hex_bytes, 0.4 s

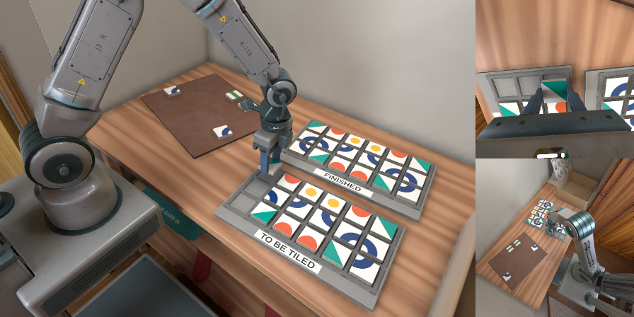R 86 576 618, 0 100 -1, 59 1 81, 47. Base. Camera 1456, 0 67 74, 100 0 0

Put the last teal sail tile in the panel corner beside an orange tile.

80B7FE95E800800800A98800800800
